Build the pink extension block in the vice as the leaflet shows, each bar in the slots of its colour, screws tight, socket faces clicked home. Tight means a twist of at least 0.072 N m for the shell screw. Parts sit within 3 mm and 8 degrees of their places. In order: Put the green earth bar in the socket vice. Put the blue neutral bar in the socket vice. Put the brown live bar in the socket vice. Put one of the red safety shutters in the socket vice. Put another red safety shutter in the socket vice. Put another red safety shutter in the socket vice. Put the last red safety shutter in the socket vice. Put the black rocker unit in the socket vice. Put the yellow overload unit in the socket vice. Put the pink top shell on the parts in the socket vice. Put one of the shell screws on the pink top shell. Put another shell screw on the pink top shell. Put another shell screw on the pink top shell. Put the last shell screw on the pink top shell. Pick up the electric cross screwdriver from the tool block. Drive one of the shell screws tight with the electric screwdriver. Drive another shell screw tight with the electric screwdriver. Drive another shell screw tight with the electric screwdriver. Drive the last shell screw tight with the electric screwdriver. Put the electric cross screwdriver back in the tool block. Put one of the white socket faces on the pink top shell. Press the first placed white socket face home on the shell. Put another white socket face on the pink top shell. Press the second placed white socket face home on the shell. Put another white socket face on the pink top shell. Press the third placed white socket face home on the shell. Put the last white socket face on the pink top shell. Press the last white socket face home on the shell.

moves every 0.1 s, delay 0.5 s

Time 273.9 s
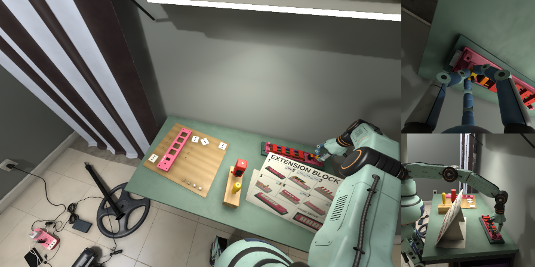C553 R676687345495600501404495527011t500496646i516510646m485509646e621595287

Rt500501500
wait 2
R500502500i492498497m509499496
R500504500499499500500
R500505500
R500505501
hold
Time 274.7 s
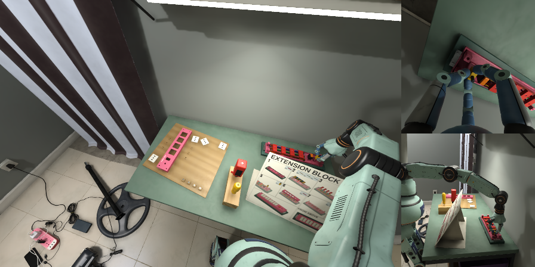C553 R676687345495600501404495527011t500496646i516510646m485508646e621595287

R500501500
hold
hold
hold
hold
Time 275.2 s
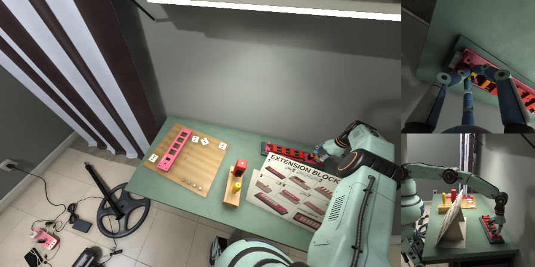C553 R676689346495600500403495526011t500496646i517510646m485509646e621598287

hold
R501500499500501500500m508499497
R501500499500502500500
hold
hold
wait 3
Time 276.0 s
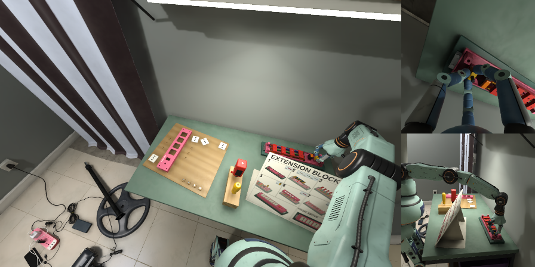C553 R677689345495600500404496527011t500496646i517510646m485509646e621598287

hold
hold
R500501500
R500503500
R500504500
R500504500
R500505500
R500505499
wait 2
Rt500500499i493498497m507499497
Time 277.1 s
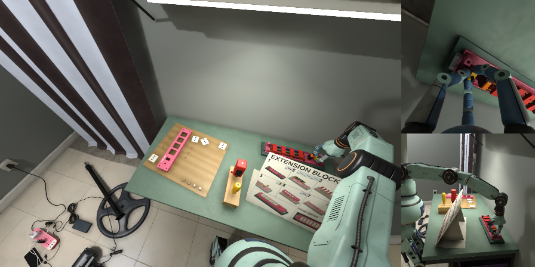C553 R677690345495600500404496528011t500496646i516510646m485509646e621599287

R500501500i494498498m506499498
hold
hold
Rt500502499i496497498m505498498
hold
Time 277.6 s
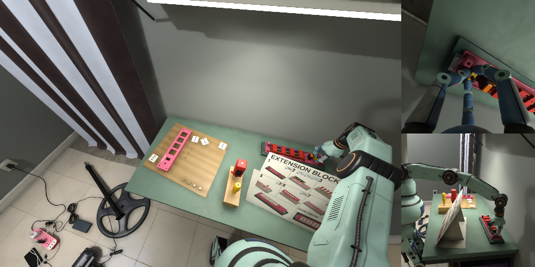C553 R676691345495600500404496528011t500496646i516510646m485509646e621600287

hold
Rt500501500i498499499m503499499
Rt500499500i500501500m500501500
Rt500497500i502502500m498501500
Rt500495500i503502500m496502500
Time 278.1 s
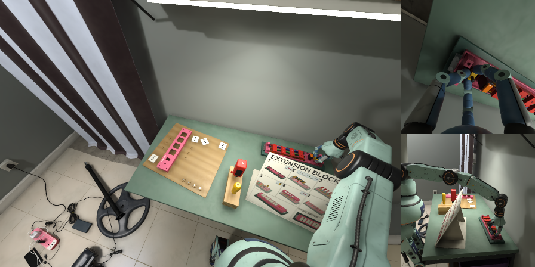C553 R676692345495600500404496528011t500496645i517510646m484508646e621600287

Rt500484501i508505500m492505500
Rt500485501i507504500
Rt500488501i502501500m498502500
Ri497498500m503499500
Rt500498500
Rt500498500
hold
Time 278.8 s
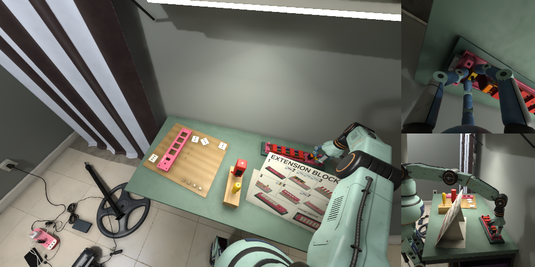C553 R676692345495600500404496528021t500490646i520512646m480510646e621600287

hold
R500492500
R499484500
R492475501500504500500
R481472502499508500500
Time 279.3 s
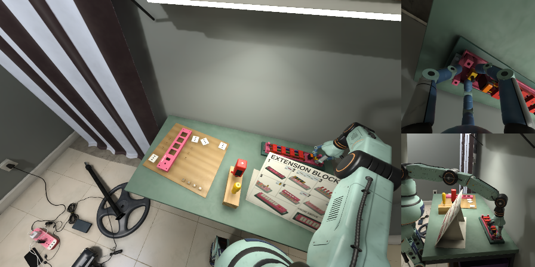C553 R676692345495600500404496528030t500478646i520512646m480511646e621600287

R464478504499516500500
R449490505499523500500
R441496505499526500500
R438497506498527500500
R437497506498528501500
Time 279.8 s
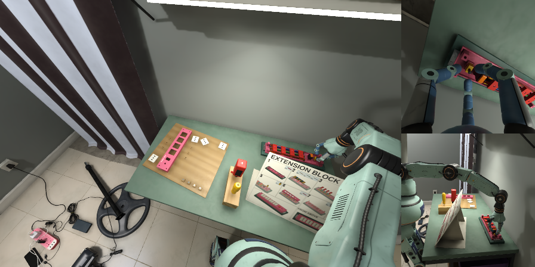C553 R674684346496600500405496531030t500477646i520512646m480511646e620593287

R436497506499529501500
R437497506499529500500
R439497506499528500500
R438498507499528501500
R437498507499528501500
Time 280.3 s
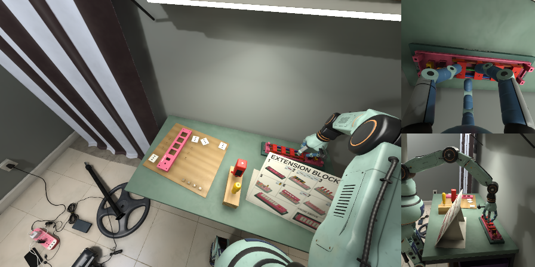C553 R645679348497600500428498569030t500477646i520512646m480511646e607567291

R437498506499528500500
R437498506499529500500
R437498506499529501500
R437499506499529501500t500494500i506503500m494504500
R438499506499528500500t500482500i516509500m484509500
